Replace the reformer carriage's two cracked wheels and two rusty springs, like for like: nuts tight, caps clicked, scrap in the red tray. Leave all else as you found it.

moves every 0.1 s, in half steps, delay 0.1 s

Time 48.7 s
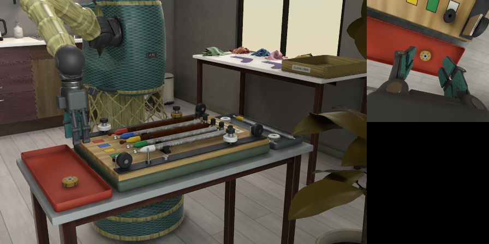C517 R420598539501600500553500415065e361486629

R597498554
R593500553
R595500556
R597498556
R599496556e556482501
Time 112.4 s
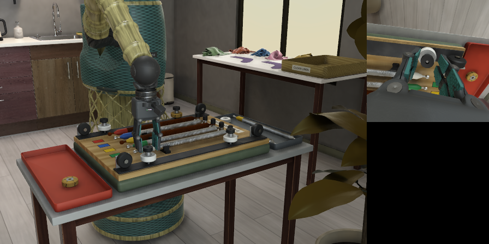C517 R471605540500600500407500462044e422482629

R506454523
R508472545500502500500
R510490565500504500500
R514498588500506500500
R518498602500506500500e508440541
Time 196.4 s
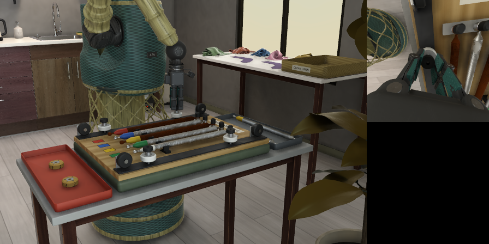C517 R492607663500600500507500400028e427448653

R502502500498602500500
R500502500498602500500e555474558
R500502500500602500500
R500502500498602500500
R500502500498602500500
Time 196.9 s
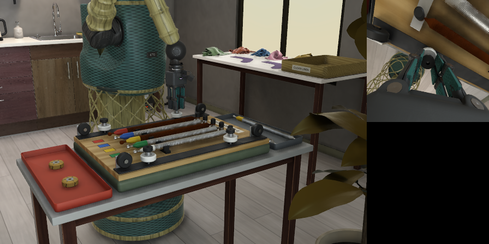C517 R492607663500600501422501438028e440440668

R502502500500600500500
R502502500500600502500
R500502500498600502500
R500502500498602502500e538496542
R500502500500602502500
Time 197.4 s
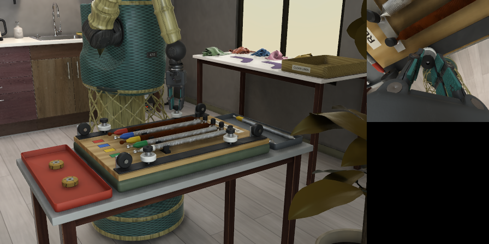C517 R492607663501600500404501528028e452437682

R500502500500594502500
R500502500498558502500
R502502500500520502500
hold
hold
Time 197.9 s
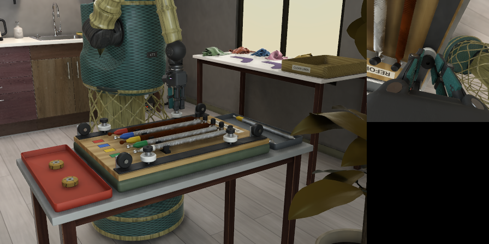C517 R492607663501600500441500580028e458436689

R502500500500500500500
hold
hold
hold
R500500500500500500500
hold
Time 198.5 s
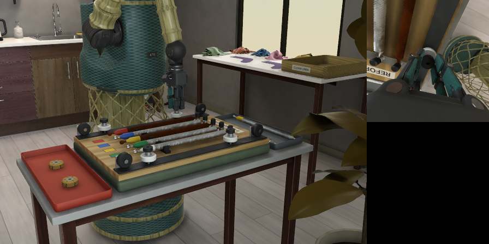C517 R492607663501600500441500581028e458436689

hold
hold
R500500500500500500514
hold
hold
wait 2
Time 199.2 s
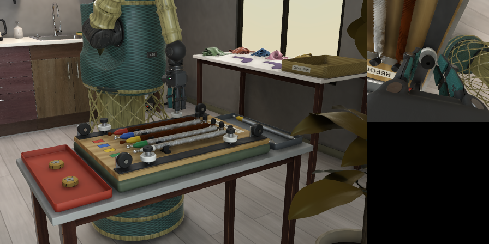C517 R492607663501600500442500581042e458436689

R500500500500470500500
R500502500500424500500
R500502500500400500500
R500500500500392500500e466506458
R502500500500394500500
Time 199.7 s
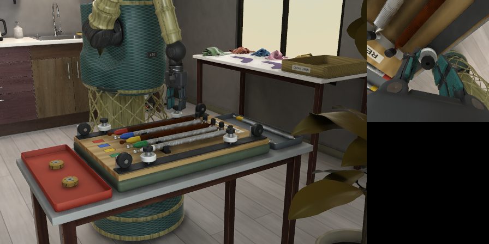C517 R492607663500600500407500536042e454437684

R502500500500394500500e458510452
R500500500500392500500
R500500502500392500500
R500500502500394500500e448520441
R500500500500396500500
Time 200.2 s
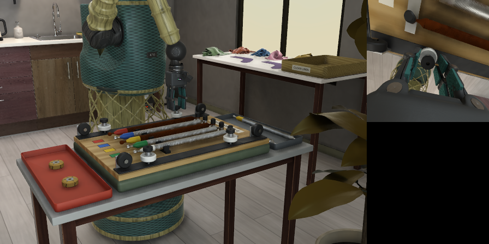C517 R492607663500600500422500438042e443440671

R500500498500394500500
R500500500500392500500e440536432
R502500502500394500500
R500500500500394500500
R500500500500394500500e445546444
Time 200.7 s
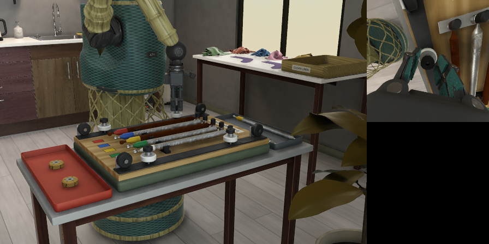C517 R492607663500600500512500401042e427448653

R500500502502394500500
R500500502502392500500
R502500500500392500500e465540462
R502500502500396500500
R500500502500398500500e471536469
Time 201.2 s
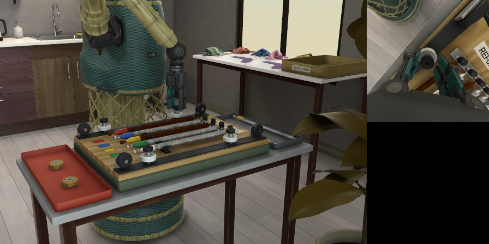C517 R492607663500600500591500459042e415460640

R500500500500396500500
R500500500500398500500e474534475
R500500500500398500500
R500500502500396500500e480530480
R500500502500396500500
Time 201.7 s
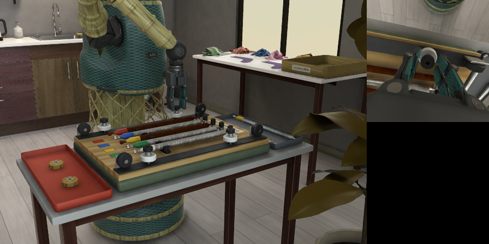C517 R492607663500600500585500553042e407469633

R502500500500398500500e483526484
R502500500502398500500
R500500500502398500500e481526484
R500500502500408500500e480536480
R500500502500446500500
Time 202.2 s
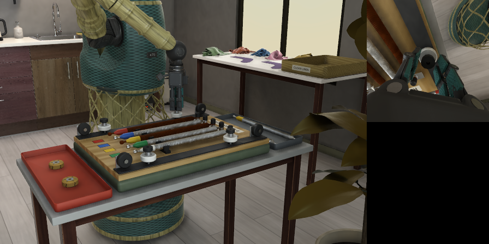C517 R492607663500600500504500600042e403476629

Re493512493
hold
hold
R500500500500500500460
R500500500500500500460
R500500500500500500460
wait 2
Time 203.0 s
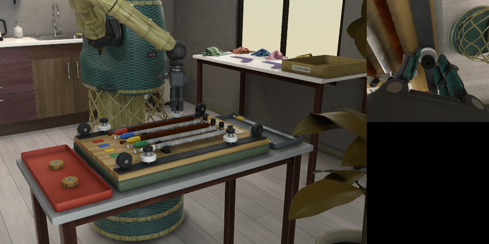C517 R492607663500600500489500599042e400480627

hold
R502498502500500500464
hold
R500498500498510500500
R500498500498548500500
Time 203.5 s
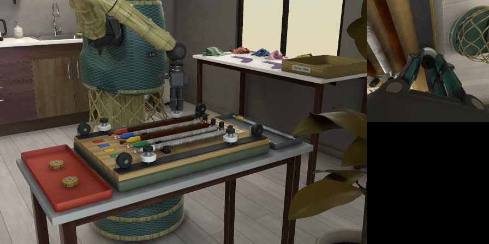C517 R492607663500600500489500599028e401480627

R500500500500584500500e526456525
R500500500498600500500
R500500502498602500500
R500500502498602500500
R500498502498602502500
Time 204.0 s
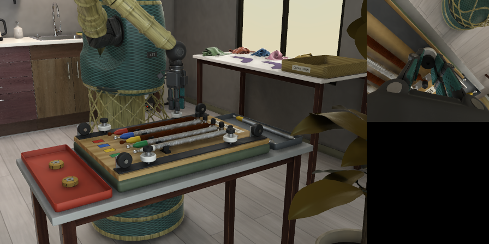C517 R492607663501600500558499581028e406471632

R502498502500602502500e524470522
R502498502498602500500
R502498502498604502500e532466527
R502500502500606502500
R502500502500608502500
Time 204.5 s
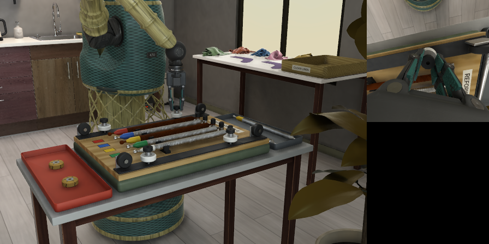C517 R491607663501600500600499497028e412462638

R502500502500608502500e544458542
R502500502500608502500
R504500502500608500500e548460547
R504500502500608500500
R504498500500606502500
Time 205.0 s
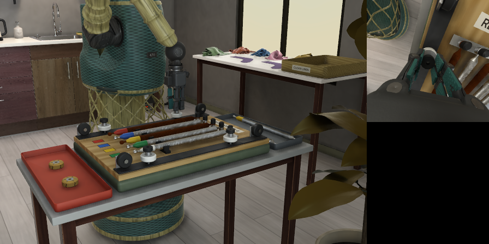C517 R491607663501600500548500412028e424451650

R504498500500606502500e556464560
R504498500500606500500
R504498500500608500500
R504498500500608500500e551478555
R502498498500608500500
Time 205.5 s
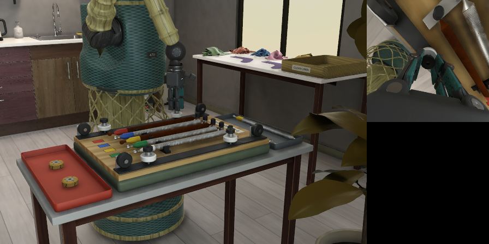C517 R491607663500600500450500413028e440441667

R502498498500608500500
R502498498500608500500
R502498498500608500500
R502498498500606500500e536494544
R500498498500608500500
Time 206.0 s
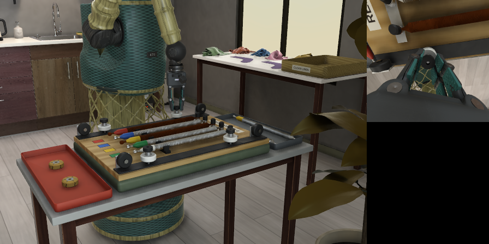C517 R492607664500600500400500498028e452437681

R500498498500608500500e534498542
R500498498500608502500e532498541
R500498498498574502500
R500498498500530500500
hold
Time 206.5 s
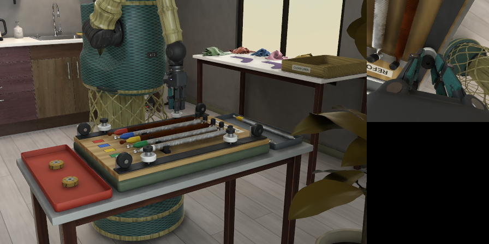C517 R492608663501600500438500579028e460437691

hold
R500500500500500500500
hold
hold
hold
R500500500500500500500
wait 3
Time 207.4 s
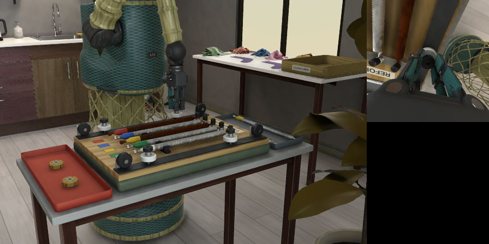C517 R492608663501600500442500581028e461437691

R500500500500498500514
hold
hold
hold
R500498502500496500500
R500500502500462502500
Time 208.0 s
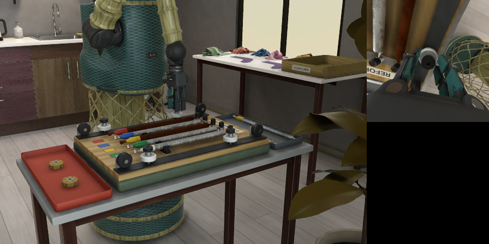C517 R492608663501600500441500581042e461437691

R498500500500418502500
R498498500500396500500
R500498500500392498500
R500500500500394500500e460504452
R500500500500394500500
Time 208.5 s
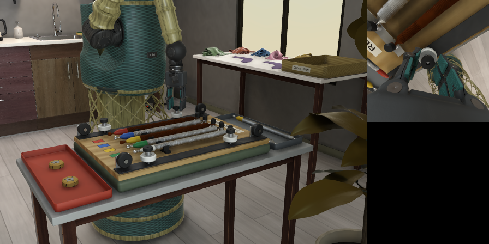C517 R492607663501600500402501522042e455437685

R502500500500394500500
R500500500500392500500
R500500500500392500500
R500500500500394500500e446522438
R500500500500394500500
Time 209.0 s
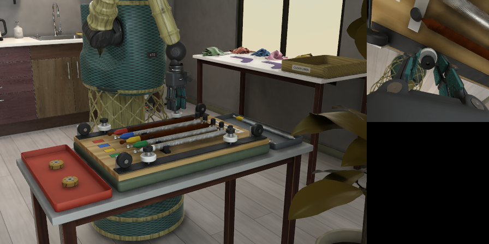C517 R492607663500600500431500427042e443440671

R500500500500394500500
R502500502500394500500
R502500502500392500500e440542434
R500500500500394502500
R500500500502394502500
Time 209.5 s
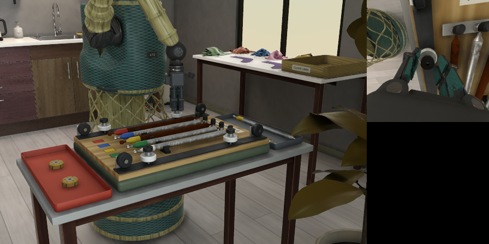C517 R492607663501600500526499404042e427448653

R502500502502394500500e451546449
R502500502500392498500
R498500500500392500500e460540460
R500500500500394500500
R502500500500396500500e469538469
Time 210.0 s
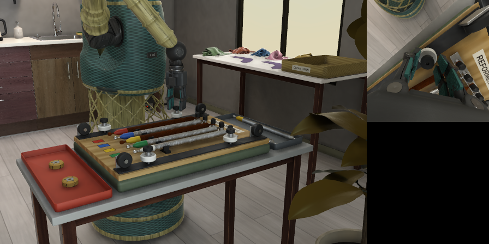C517 R492607663500600500596500473042e415460640

R502500502500396500500
R500500502502396500500e474532475
R500500500500398500500
R500500500500398500500e480530480
R500500502500398500500
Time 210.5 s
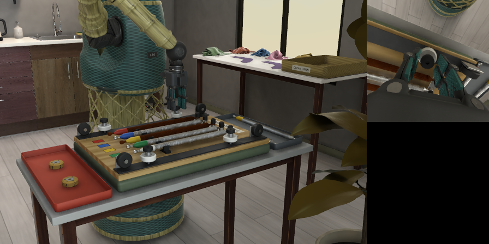C517 R492607663500600500575500566042e408469633

R500500500500398500500e482528482
R500500500500398500500e482530482
R502500500500418500500e478538480
R500500502500458500500
hold
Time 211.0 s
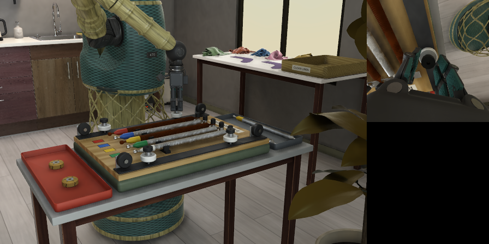C517 R492607663501600500494500600042e402477628

hold
hold
hold
R500500500500500500460
R502500500500500500460
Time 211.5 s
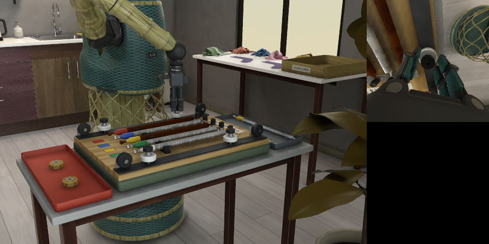C517 R492607663501600500489500599042e402478628

R502500500500500500460
hold
R500500500500504500500
R500500500500538500500e504496502
R500500500500580500500
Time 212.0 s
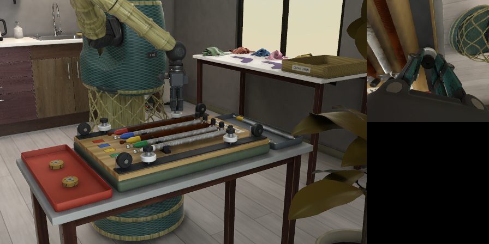C517 R492607663501600500490500600028e402478628

R500500500500598500500e533448531
R500500500500602500500
R500500502500604500500
R500500502500604500500
R500500502500602500500
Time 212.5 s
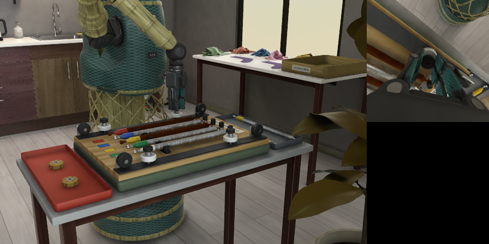C517 R492607663500600500571500571028e408468634

R502500502500602500500e524470522
R502500502500604500500
R502500502500604500500
R502500502500606500500e537462538
R502500502498608500500e538462540
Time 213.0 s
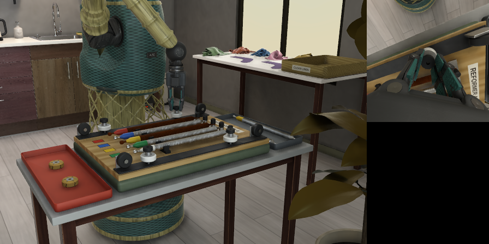C517 R491607663500600500598500480028e417458642

R502500502498608500500
R502500502500608500500
R504500502498608500500
R504500500498608500500e560460564
R504500500498608500500
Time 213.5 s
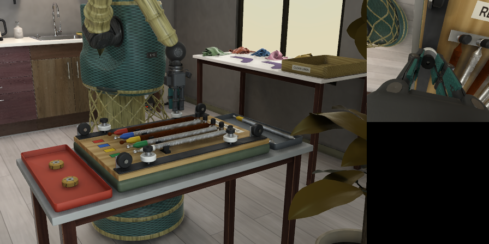C517 R491608663500600500534500406028e429447655

R502500500498608500500
R504500500498606500500
R502498500498608502500
R502498498498608502500e553482557
R502498498498608502500
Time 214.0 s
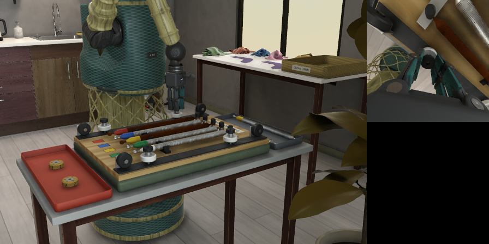C517 R491608663501600501437501423028e444440672

R502498498498608502500
R502498498498608502500
R502498498498604502500
R500498498500600502500e534498540
R500498498500600502500e529498535
